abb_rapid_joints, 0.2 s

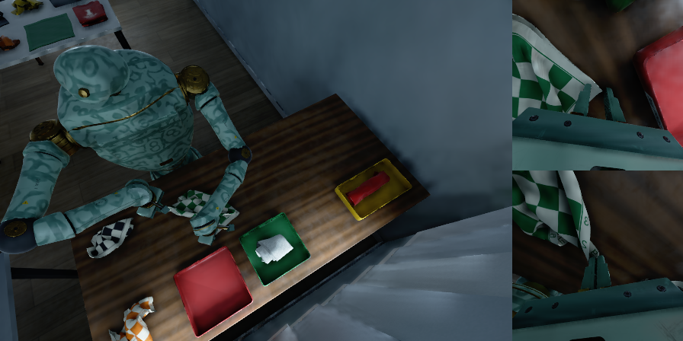R joints 112 25 -124 131 -123 72 41, 335 -104 60, 0 0 -100, 71 -70 0, 2. L joints 68 11 -68 78 94 -117 -37, 529 43 14, 0 0 -100, 72 -70 0, 25. Torso joints 256. Base. Camera 763 118 1005, -37 21 -91, 50 87 0
T_ROB_R: MoveAbsJ [111.7,25.2,-124.1,131.4,-122.9,72.4,40.8], vmax, fine, tool0;
T_ROB_R: g_MoveTo 1.8;
T_ROB_L: MoveAbsJ [68.0,11.2,-67.9,77.6,94.3,-117.2,-36.8], vmax, fine, tool0;
T_ROB_L: g_MoveTo 24.7;
Set_torso [255.5];
Set_base [0.0,0.0,0.0];

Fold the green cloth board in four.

T_ROB_R: MoveAbsJ [111.8,25.2,-124.1,131.3,-122.8,72.4,40.7], vmax, fine, tool0;
T_ROB_R: g_MoveTo 3.3;
T_ROB_L: MoveAbsJ [67.8,11.1,-67.9,77.1,93.9,-116.8,-37.3], vmax, fine, tool0;
T_ROB_L: g_MoveTo 21.6;
Set_base [0.1,-0.1,0.0];
